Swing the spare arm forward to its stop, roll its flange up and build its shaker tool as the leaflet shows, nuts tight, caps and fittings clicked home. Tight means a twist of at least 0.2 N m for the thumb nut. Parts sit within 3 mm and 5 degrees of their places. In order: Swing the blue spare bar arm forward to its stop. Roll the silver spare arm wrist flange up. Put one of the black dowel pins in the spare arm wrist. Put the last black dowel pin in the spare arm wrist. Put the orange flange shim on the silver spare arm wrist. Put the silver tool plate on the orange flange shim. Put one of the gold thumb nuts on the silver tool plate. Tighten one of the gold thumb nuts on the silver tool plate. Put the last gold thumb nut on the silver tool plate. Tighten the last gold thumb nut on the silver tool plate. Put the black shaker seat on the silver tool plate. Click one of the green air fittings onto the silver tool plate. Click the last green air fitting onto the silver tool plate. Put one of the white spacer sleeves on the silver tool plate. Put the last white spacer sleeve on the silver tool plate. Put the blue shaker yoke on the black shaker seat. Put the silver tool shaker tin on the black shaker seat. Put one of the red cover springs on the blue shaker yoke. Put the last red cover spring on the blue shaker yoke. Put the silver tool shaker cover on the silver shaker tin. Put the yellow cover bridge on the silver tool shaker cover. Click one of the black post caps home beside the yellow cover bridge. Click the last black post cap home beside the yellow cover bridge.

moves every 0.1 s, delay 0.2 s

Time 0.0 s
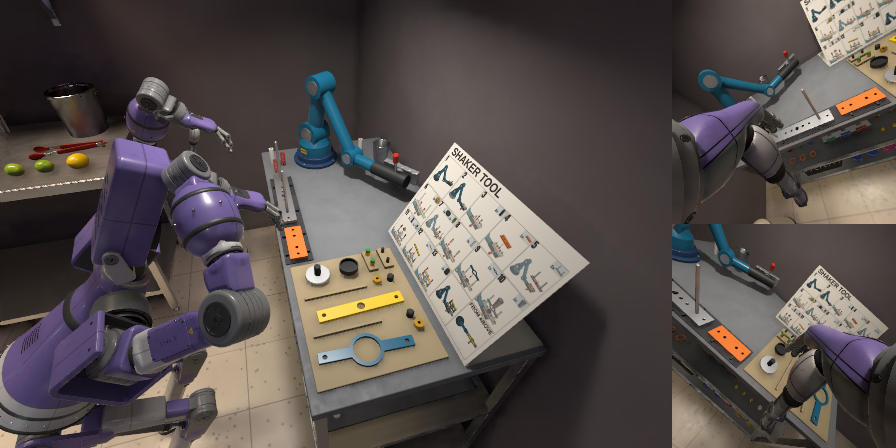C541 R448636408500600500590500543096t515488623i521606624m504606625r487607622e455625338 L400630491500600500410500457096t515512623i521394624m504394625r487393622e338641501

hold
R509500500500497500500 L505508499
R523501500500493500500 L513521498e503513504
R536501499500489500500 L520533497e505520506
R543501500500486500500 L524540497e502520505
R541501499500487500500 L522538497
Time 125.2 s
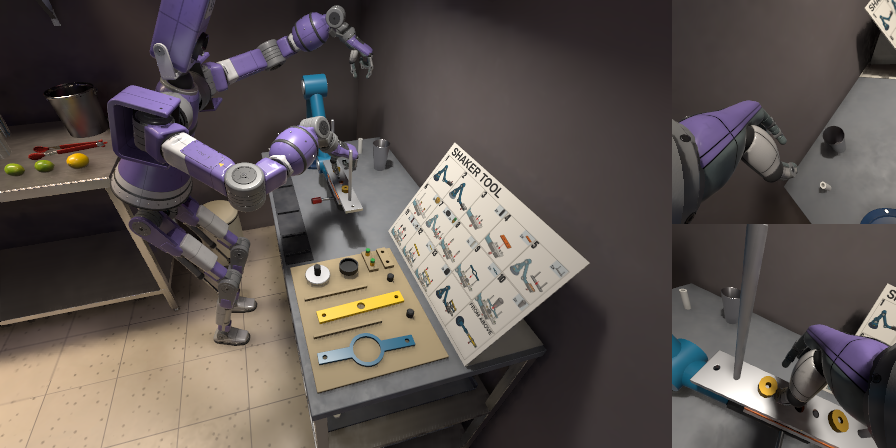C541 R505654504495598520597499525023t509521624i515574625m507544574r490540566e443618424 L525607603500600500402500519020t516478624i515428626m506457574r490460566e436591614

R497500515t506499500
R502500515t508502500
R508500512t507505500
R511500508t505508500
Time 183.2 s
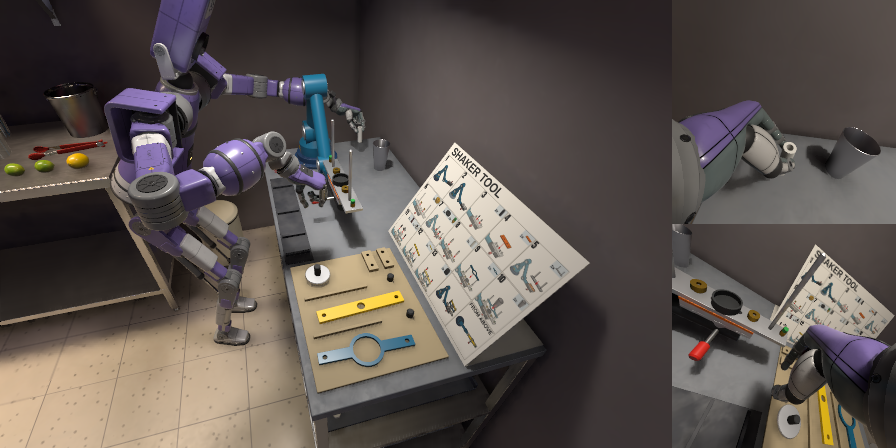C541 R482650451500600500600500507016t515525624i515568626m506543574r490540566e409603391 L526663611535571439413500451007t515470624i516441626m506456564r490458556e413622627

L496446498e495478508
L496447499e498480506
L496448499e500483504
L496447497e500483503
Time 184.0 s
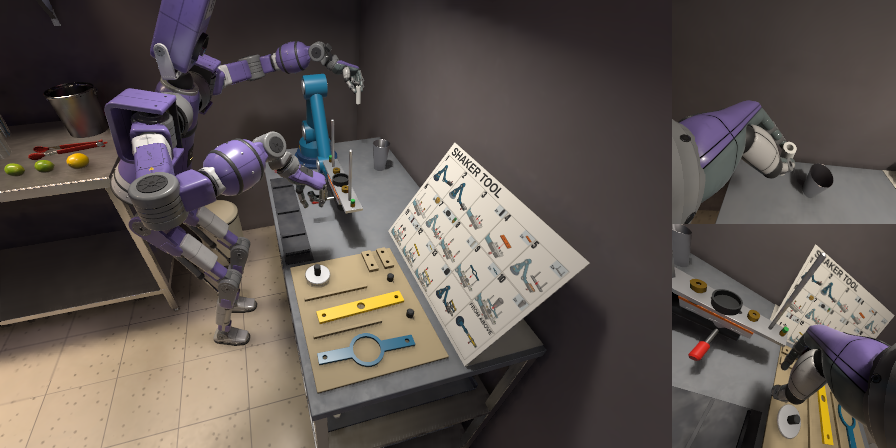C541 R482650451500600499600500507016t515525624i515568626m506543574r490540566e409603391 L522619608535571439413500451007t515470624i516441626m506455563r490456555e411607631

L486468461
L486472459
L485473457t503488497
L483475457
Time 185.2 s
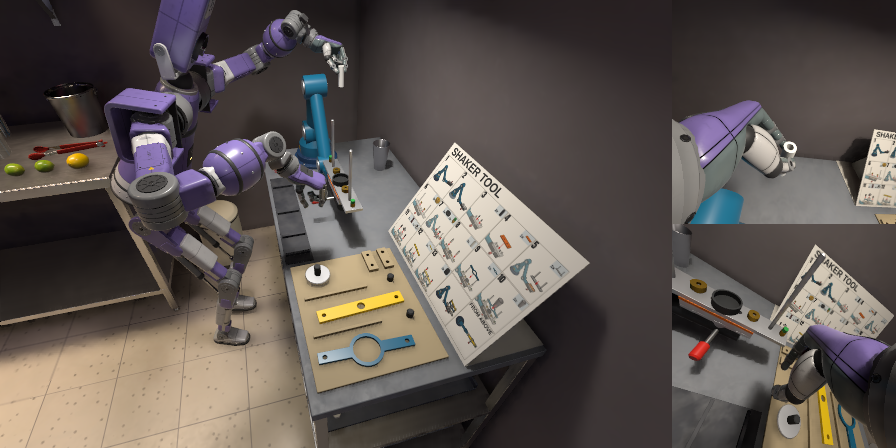C541 R482650451500600500600500507016t515525624i515568626m506543574r490540566e409602391 L504592569535571439413500451007t516470624i516441626m506455563r490456555e417599629

B500499500
B501495500
B503489500
R500500498501500500500 B505483500
B507478501
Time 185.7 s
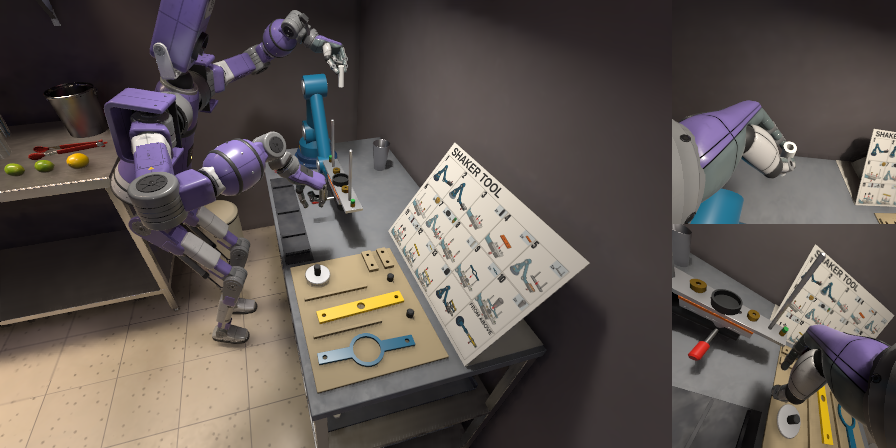C541 R482650450500600499600500507016t515525624i515568626m506543574r490540566e409603389 L504592569535571438413500451007t516470624i516441626m506455563r490456555e417599627

B508474501
B509471501
B510467500
B510465501
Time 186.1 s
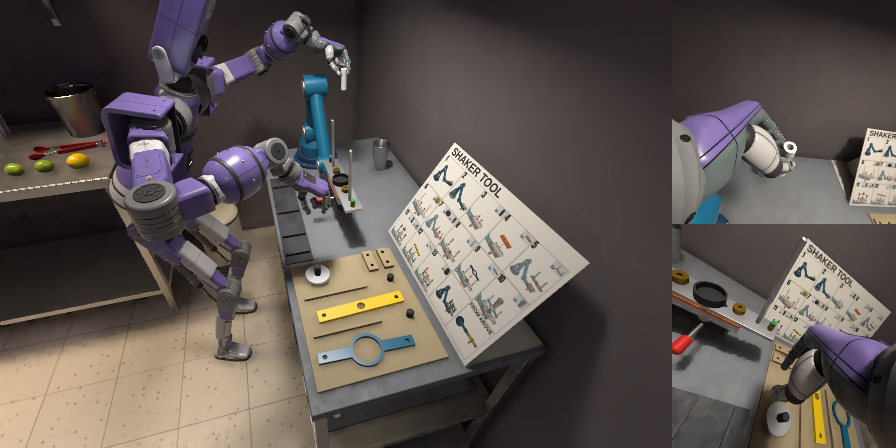C541 R485650440500600500600500508016t515525624i515568626m506543574r490540566e412602379 L507592559535571439413500451007t516470624i516441626m506455563r490456555e420599616

B510464501
B511463501
R500500501 B511463501
B511465501
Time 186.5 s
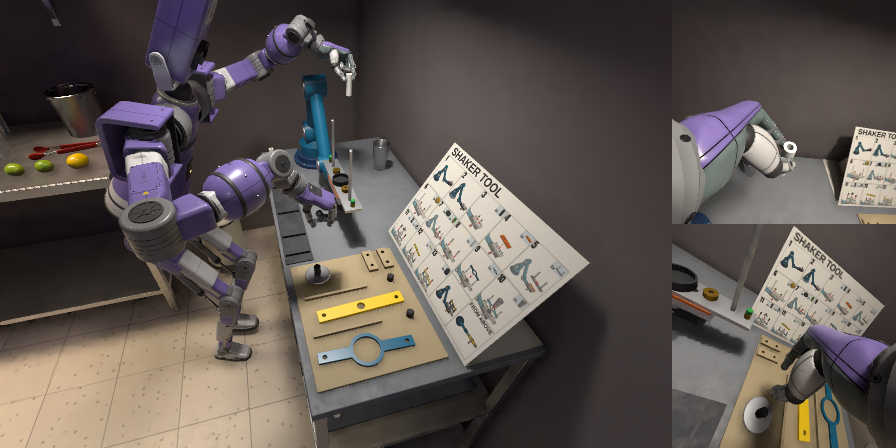C541 R490650425500600500600500508016t515525624i515568626m506543574r490540566e417602363 L511592544535571439413500450007t516470624i516441626m506455563r490456555e424599601

B510468501
B509471500
B507475500
B505480500
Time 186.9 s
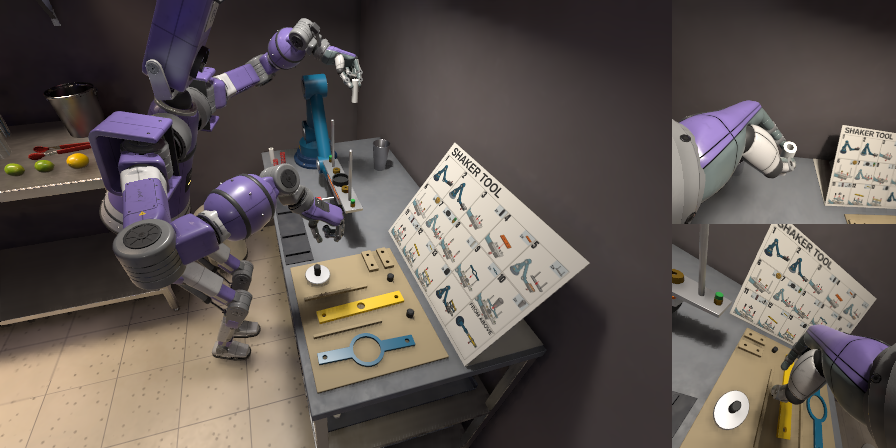C541 R495650411500600500600500508016t515525624i515568626m506543574r490540566e422602349 L516592529535571439413500450007t516470624i516441626m506455563r490456555e429599587

B504485501
B503490501
hold
hold
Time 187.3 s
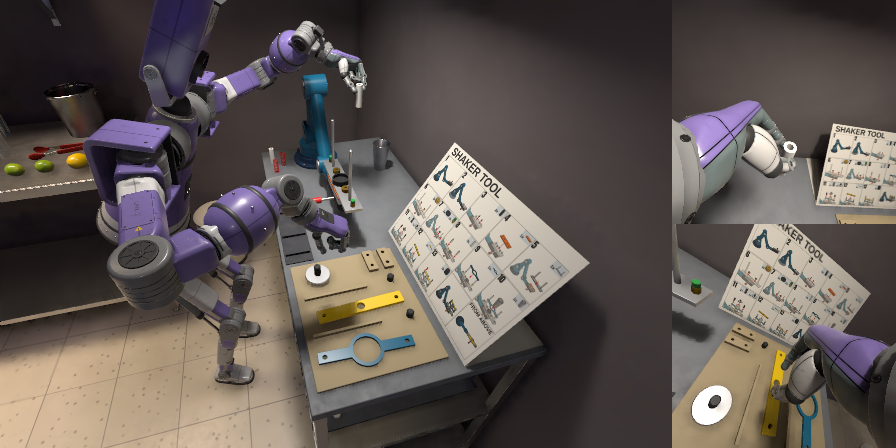C541 R497650403500600500600500508016t515525624i515568626m506543574r490540566e424602342 L518592521535571439413500450007t516470624i516441626m506455563r490456555e430599580

hold
hold
hold
hold
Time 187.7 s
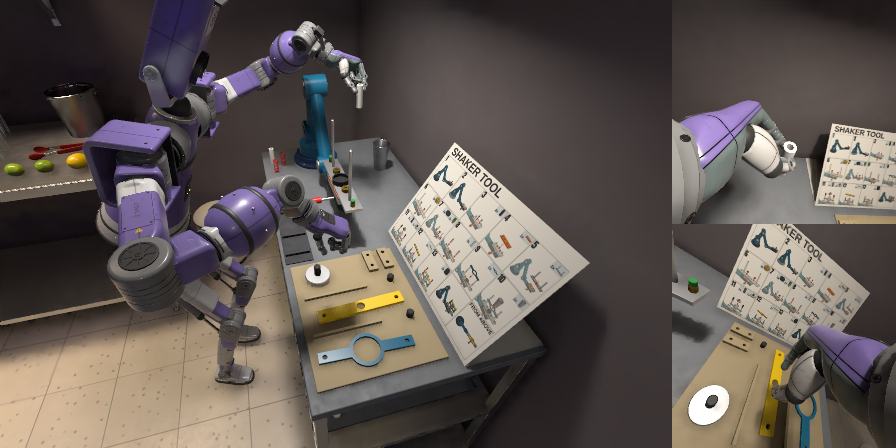C541 R497650403500600500600500508016t515525624i515568626m506543574r490540566e424602342 L518592522535571439413500450007t516470624i516441626m506455563r490456555e430599580

hold
hold
L497500485
L495500468
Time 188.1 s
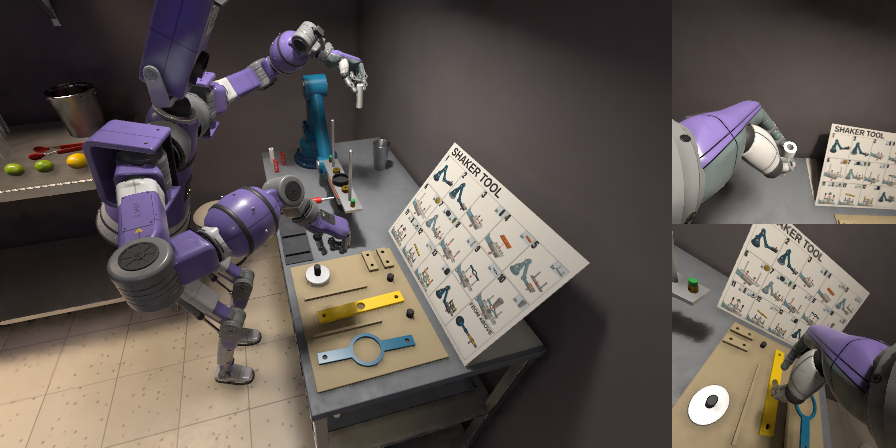C541 R497650403500600500600500508016t515525624i515568626m506543574r490540566e424602342 L518592521535571439413500450007t516470624i516441626m506455563r490456555e430599580

L494500457500501500500
L493500451
L492500450
L492500450e529494477
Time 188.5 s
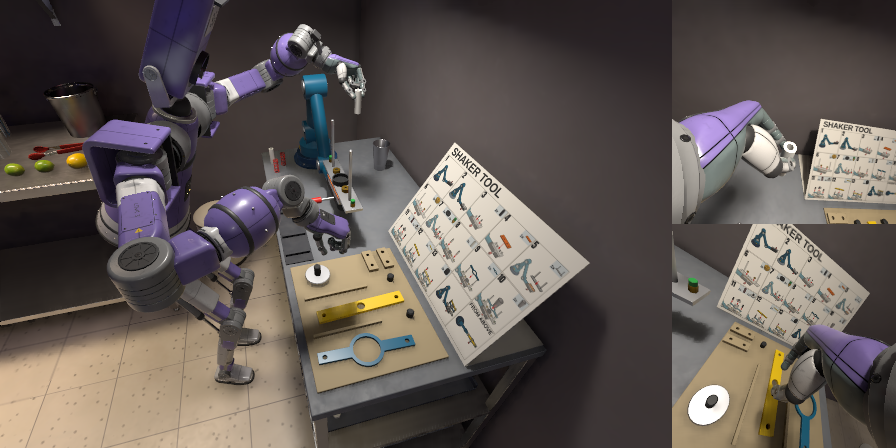C541 R497650403500600500600500508016t515525624i515568626m506543574r490540566e424602342 L515592505535571439413500451007t516470624i516441626m506455563r490456555e439599574

L492499450500501500500e529492474
L492500450e529493471
L492503450500501500500e528496469
L493506454e525497468
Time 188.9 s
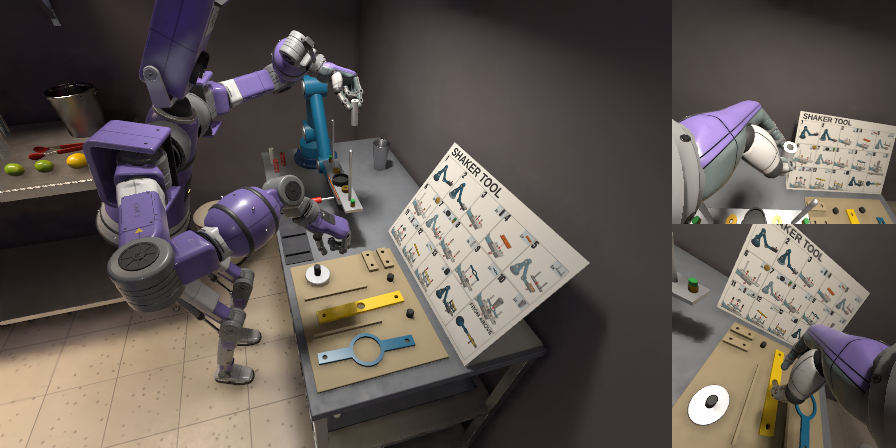C541 R497650403500600500600500508016t515525624i515568626m506543574r490540566e424603342 L512592483534571438413500451007t516470624i516441626m506455563r490456555e452597563

L495514467e516502478
L496519481
L498514493
hold
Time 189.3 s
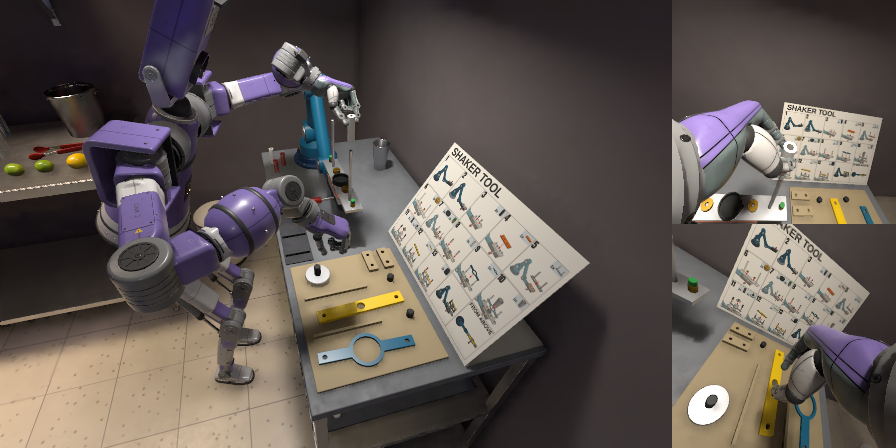C541 R497650403500600500600500508016t515525624i515568626m506543574r490540566e424602342 L509597469534571438413500452007t516470624i516441626m506455563r490456555e459597553

L500500500
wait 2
L501502501
L502504502501500501500
L501505502
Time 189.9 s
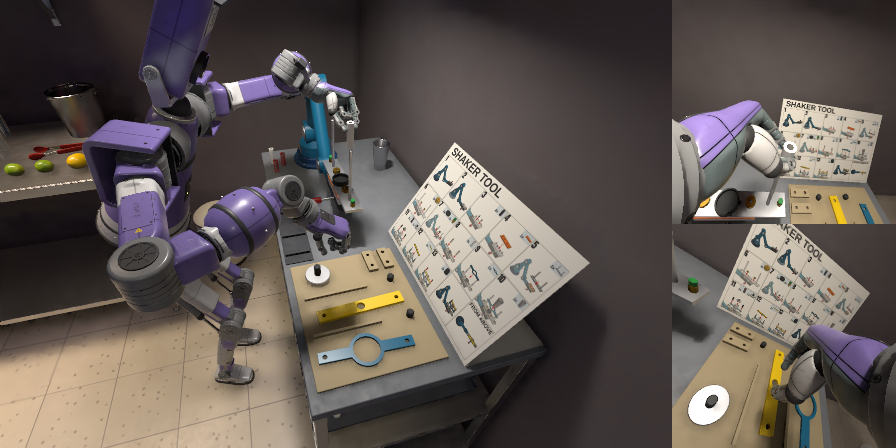C541 R497650403500600500600500508016t515525624i515568626m506543574r490540566e424602342 L509599468534571438412500452007t516470624i516441626m506455563r490456555e459598553

L500506501501500500500
L500506500
L500506500
L500506500t501488497i502511497
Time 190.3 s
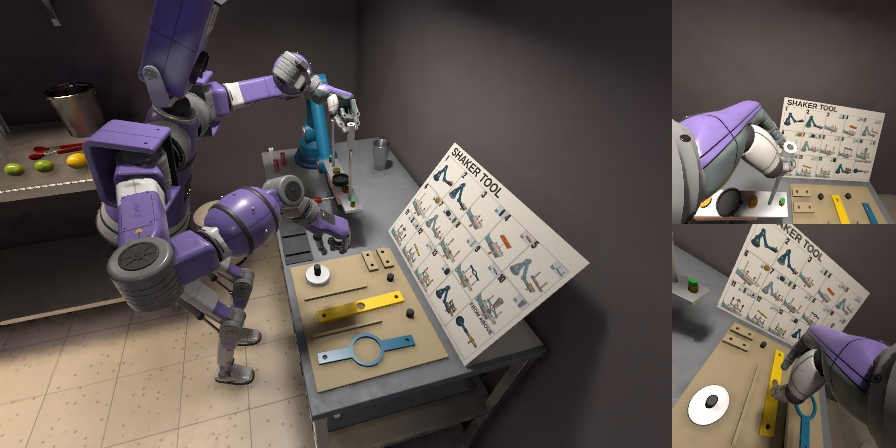C541 R497650403500600500600500508016t515525624i515568626m506543574r490540566e424602342 L509601469534572439412500452007t516470624i516441626m506455563r490456555e459599553

L500506500
L500506500
L500505500
L500503500
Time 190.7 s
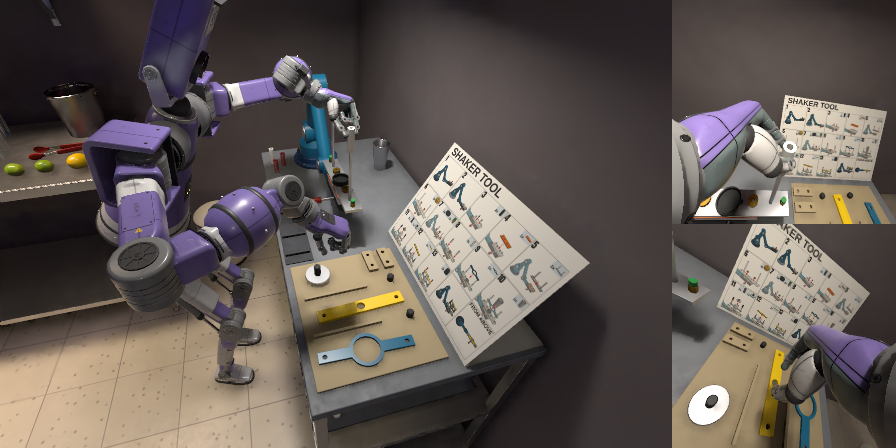C541 R497650403500600500600500508016t515525624i515568626m506543574r490540566e424602342 L509603469534572439412500452007t515469624i516440626m506455563r490456555e459601554

hold
hold
hold
L500513500
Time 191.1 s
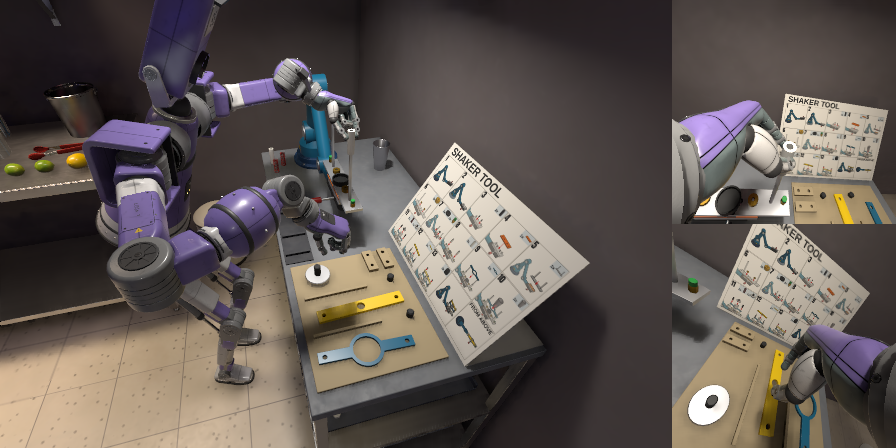C541 R497650403500600500600500508016t515525624i515568626m506543574r490540566e424602342 L509605469534572439412500452007t515469624i516440626m506455563r490456555e459601554

L500526500
L500533500
L500535500e494517506
L500535500e493516506
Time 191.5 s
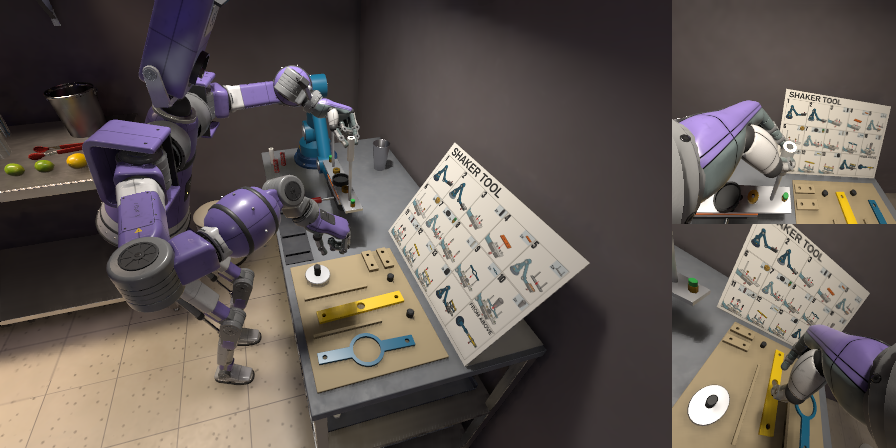C541 R497650403500600500600500508016t515525624i515568626m506543574r490540566e424602342 L509613469534572439412500452007t515469624i516440626m506455563r490456555e457607555

L500535500e494517503
L500535500e494518502
L500535500
L500533500
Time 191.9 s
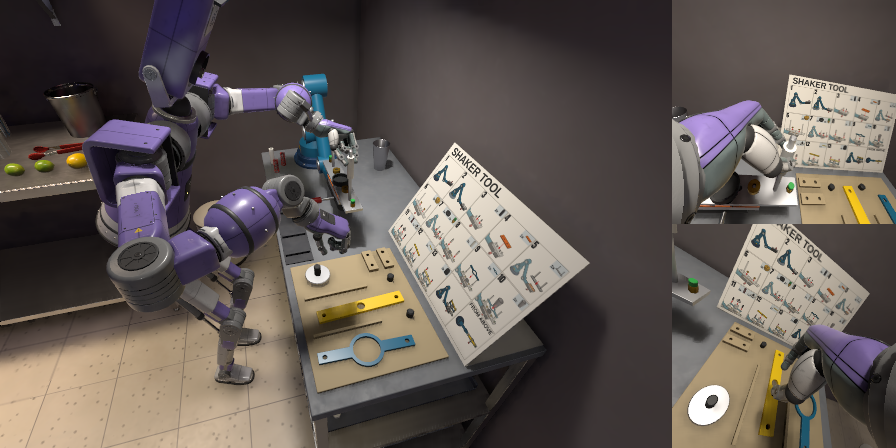C541 R497651403500600500600500508016t515525624i515568626m506543574r490540566e424603342 L510629469534572439412500452007t515469624i516440626m506455563r490456555e455614557

L499533500
L500525500
L500518500
L500514500e497504501
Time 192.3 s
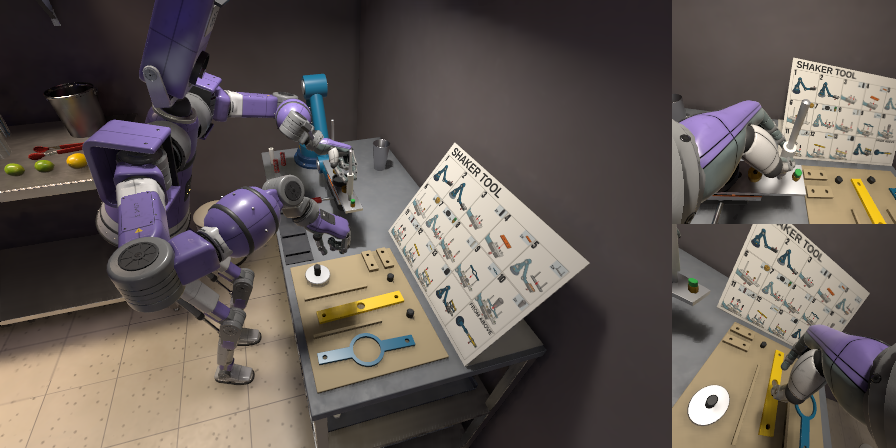C541 R497650403500600500600500508016t515525624i515568626m506543574r490540566e424603342 L509642469534572439412500452007t515469624i516440626m506455563r490456555e452622557

L500511500
L500506500
hold
hold
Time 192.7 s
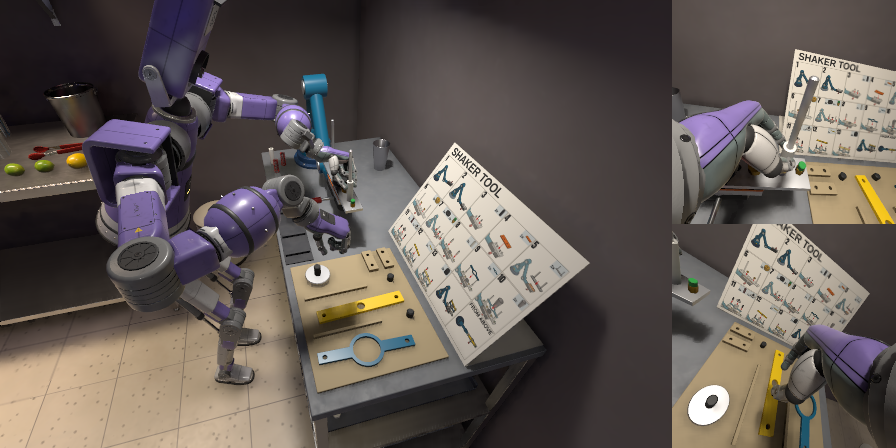C541 R497650403500600500600500508016t515525624i515568626m506543574r490540566e424602342 L509646469534572439412501452007t515469624i516440626m506455563r490456555e451623557

Lt501495499i501506498
Lt499500500i500501500
Lt500501500i500499500
Lt500502500i500498500
Lt500502500i500498500
Lt500503500i500497500
Lt500508500i499490499m500502503r500502504
Lt500507500m500502505r500503506
Lt500504500m500501507r500502507
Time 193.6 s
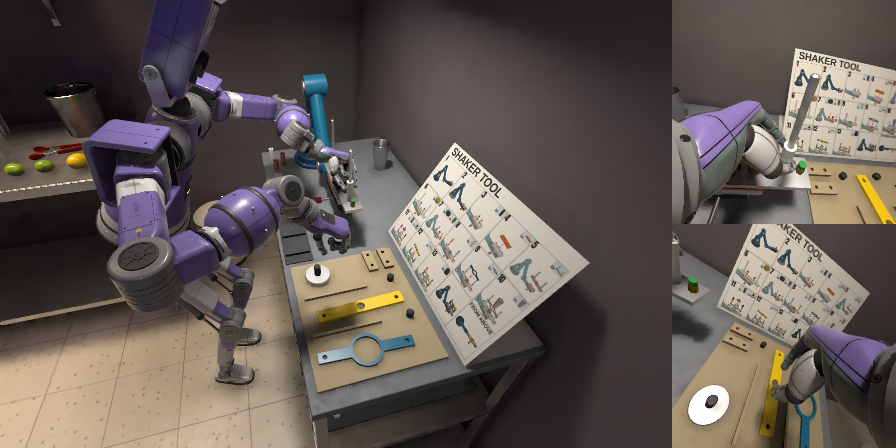C541 R497650403500600500600500508016t515525624i515568626m506543574r490540566e424602342 L509646469534572439412500452012t515473624i516437626m506455563r490456556e451623557

Lt499500500i499498500m500500506r500501506
Lt500499500m500499506r500501505
hold
Lm500500502
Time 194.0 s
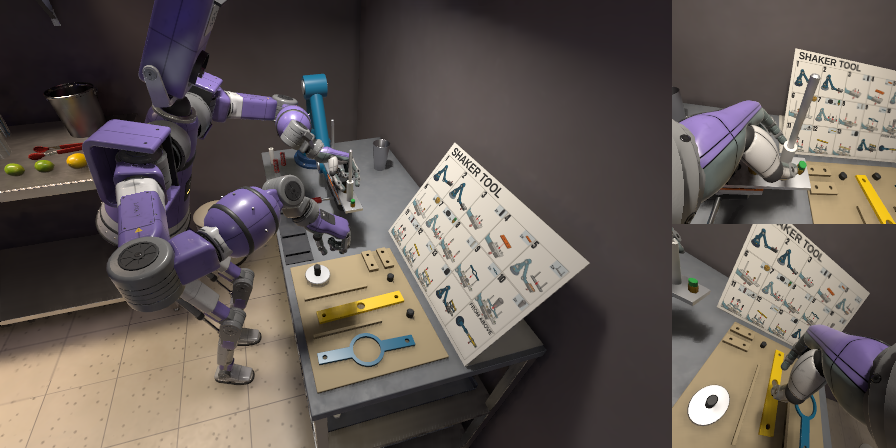C541 R497650403500600500600500508016t515525624i515568626m506543574r490540566e424602342 L509646469534572439412500452021t515478624i515428625m506457571r490459564e451623557

Lm500500501
L494500507500503500500
L483500519501507500500
L473501530502511499500
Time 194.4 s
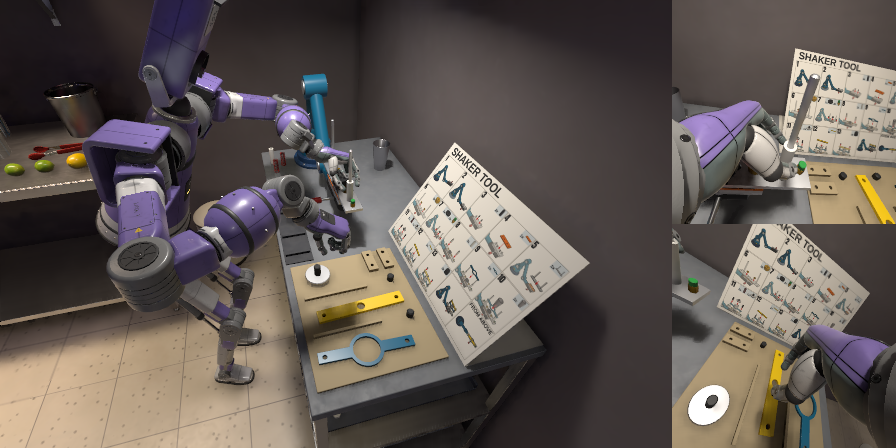C541 R497650403500600500600500508016t515525624i515568626m506543574r490540566e424602342 L509646469534572439412500452020t515478624i515428626m506457574r490460566e450623559

L466501536502515499500
L464501538503516500500
L463500539503516500500
L463501539502516500500
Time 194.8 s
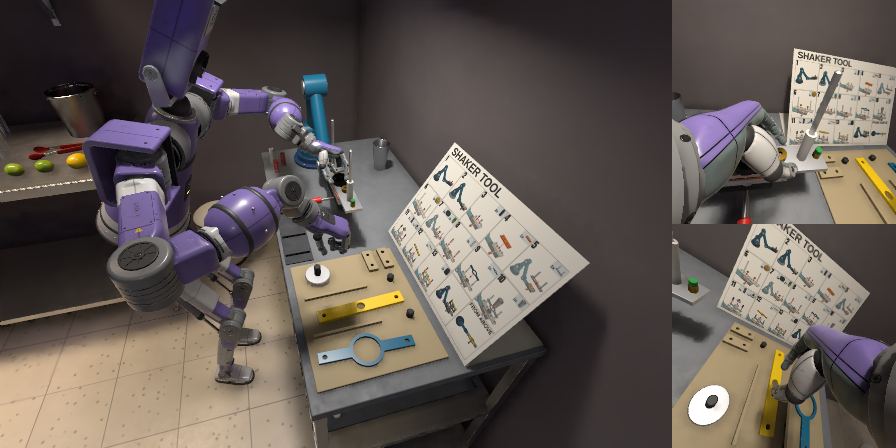C541 R497650403500600500600500508016t515525624i515568626m506543574r490540566e424602342 L497647482523573436405503468020t515478624i515428626m506457574r490460566e431616577

L463501539502516500500
L464501538503516500500
L467501536502515500500
L470500533502514500500
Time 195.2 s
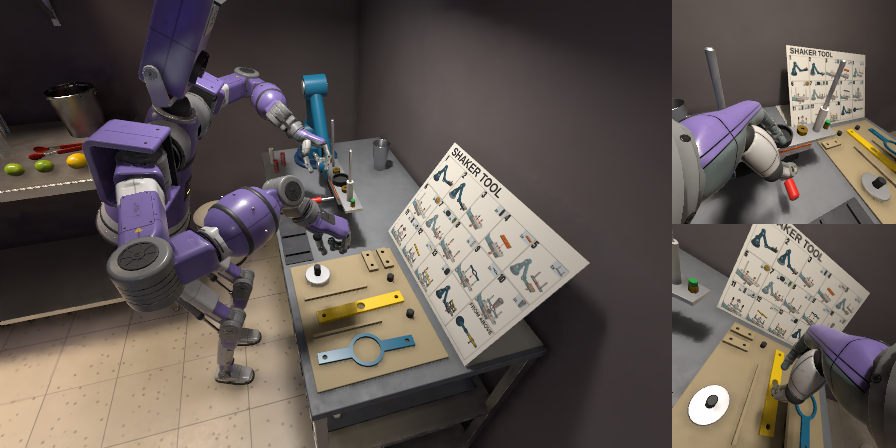C541 R497650403500600500600500508016t515525624i515568626m506543574r490540566e424602342 L481647499509576436400504491020t515478624i515428626m506457574r490460566e404602588

L473501531502512499500e457476499
L477501529502511499500e466483496
L478502530502511500500e466492496
L474503534502513500500e465500494
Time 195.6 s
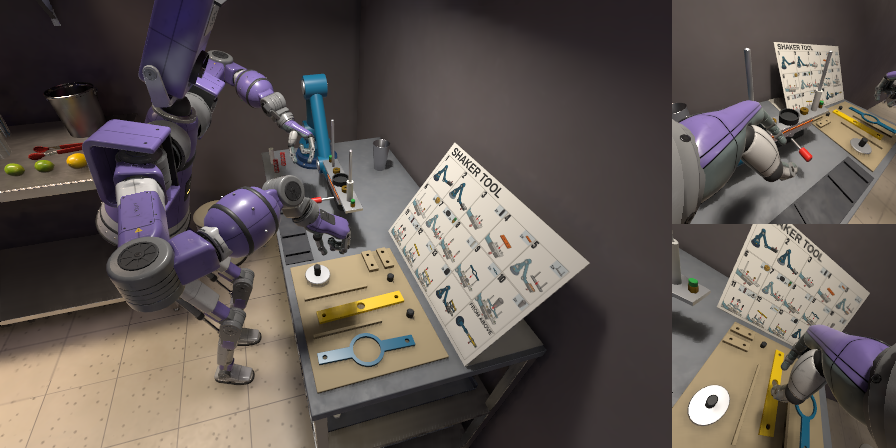C541 R497650403500600500600500508016t515525624i515568626m506543574r490540566e424602342 L467647512498578438401505510020t515478624i515428626m506457574r490460566e385592588

L471503537502515499500e465503493
L470505540502517500500e473506493
L471507542502517500500
L473510545502518500500
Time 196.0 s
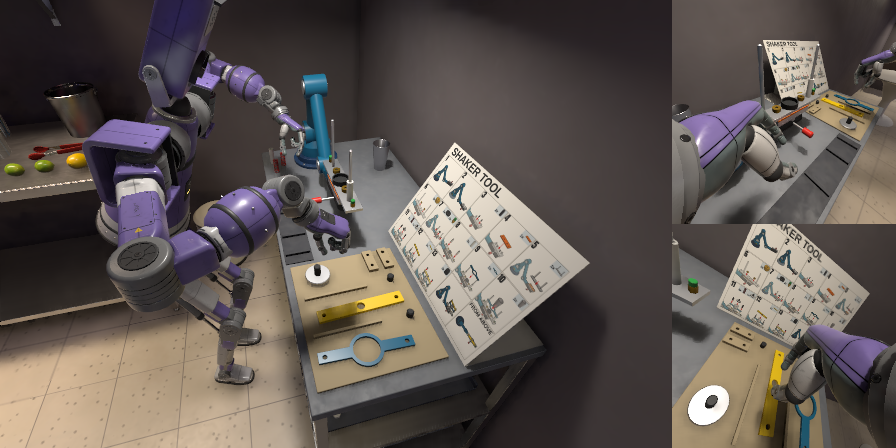C541 R497650403500600500600500508016t515525624i515568626m506543574r490540566e424603342 L456649528487580442404506529020t515478624i515428626m506457574r490460566e371592585

L476514547503518500500
L479517548504518500500
L481518548504517500500
L482518547503517500500
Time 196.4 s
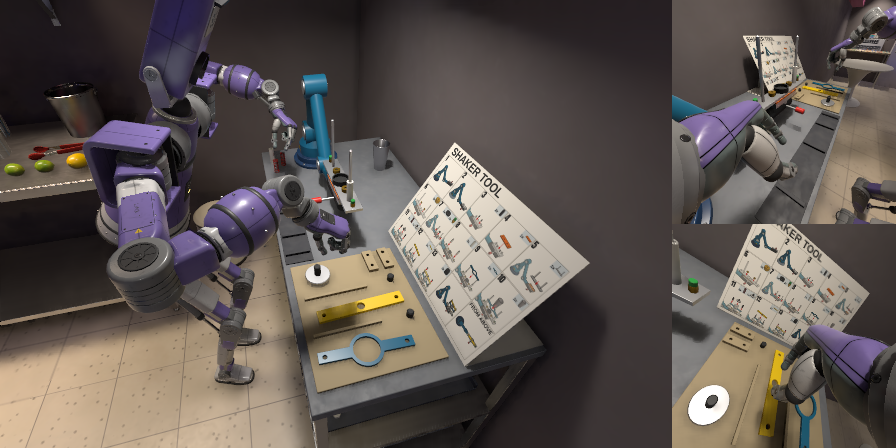C541 R497650403500600500600500508016t515525624i515568626m506543574r490540566e424603342 L445653547475582449415505552020t515478624i515428626m506457574r490460566e368594585

L482519547503518500500
L482519548504518501500
L482519548504517501500
L481519547504517500500
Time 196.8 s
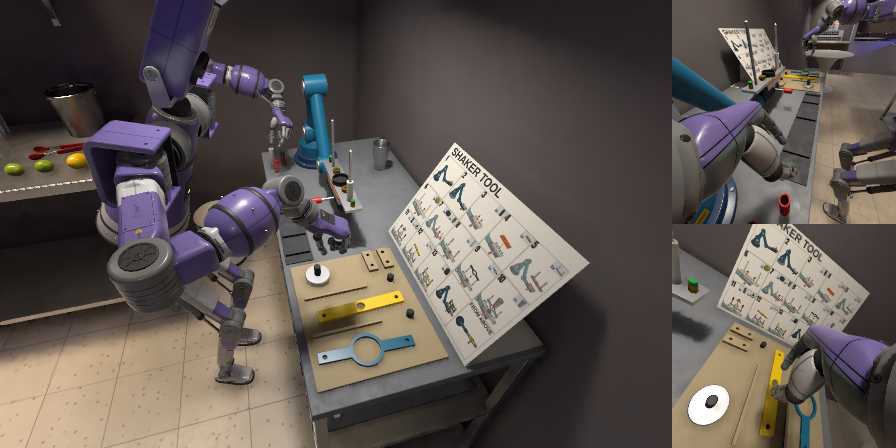C541 R497650403500600500600500508016t515525624i515568626m506543574r490540566e424603342 L437661567465585460430505571020t515478624i515428626m506457574r490460566e375596587

L482520544504517500500
L487523531504512501500
L493523517503507501500
L497516508
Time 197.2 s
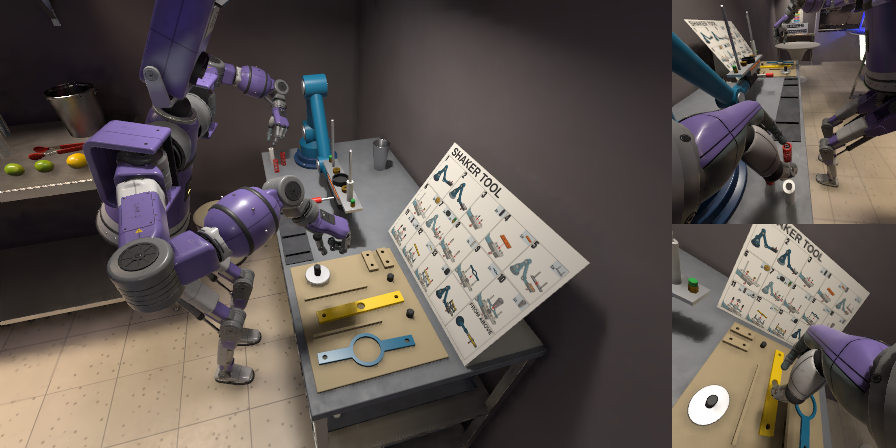C541 R497650403500600500600500508016t515525624i515568626m506543574r490540566e424603342 L429669587458587472447502585020t515478624i515428626m506457574r490460566e385598588

hold
hold
L500501500
L500509500
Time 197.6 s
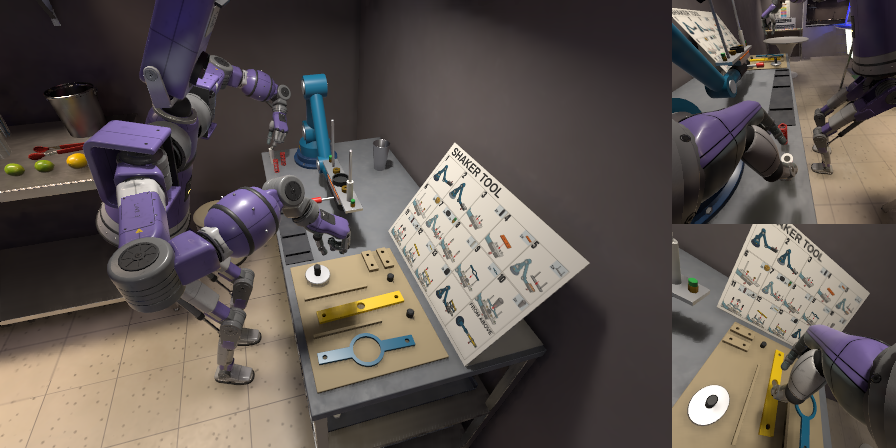C541 R497650403500600500600500508016t515525624i515568626m506543574r490540566e424603342 L428674590457587475451500587020t515478624i515428626m506457574r490460566e388599589

L500518499
L500521499
L500519500
L500511500
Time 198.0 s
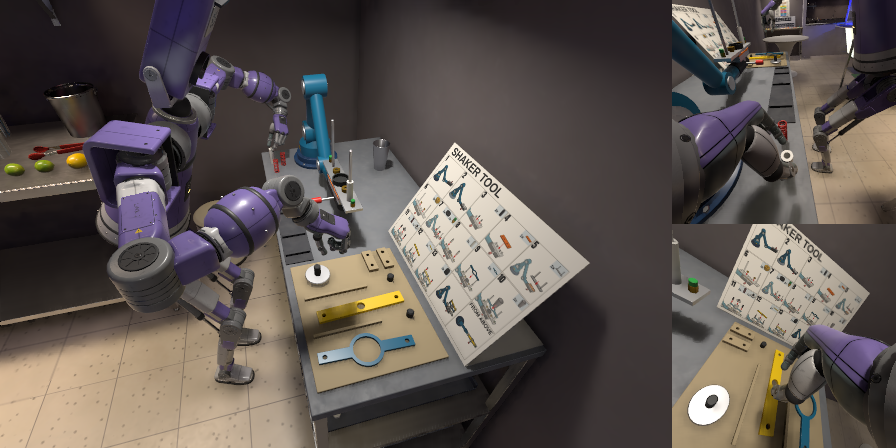C541 R497650403500600500600500508016t515525624i515568626m506543574r490540566e424603342 L428679589456587475451500587020t515478624i515428626m506457574r490460566e391600589

L500503500500501500500
hold
hold
L500500500t500497500i500504500
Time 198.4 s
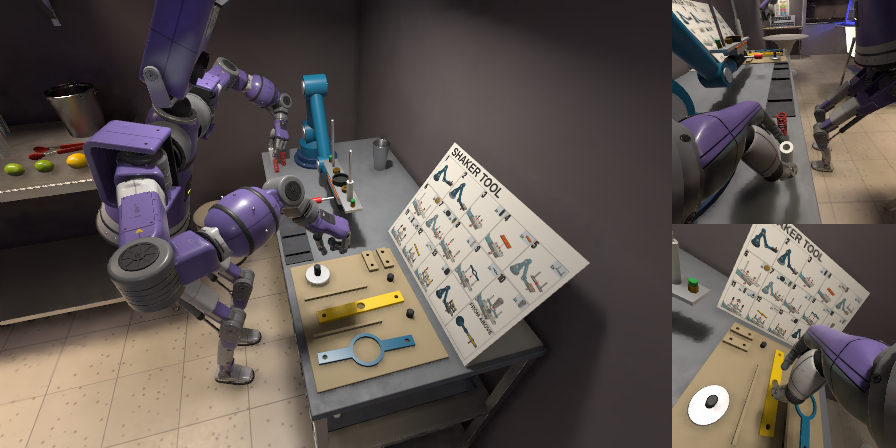C541 R497650403500600500600500508016t515525624i515568626m506543574r490540566e424603342 L428683590456587476451500587020t515478624i515428626m506457574r490460566e393601589

Lt500495500i500506500
Li500506500
Lt499496500i500506500
Lt500496500i501506500
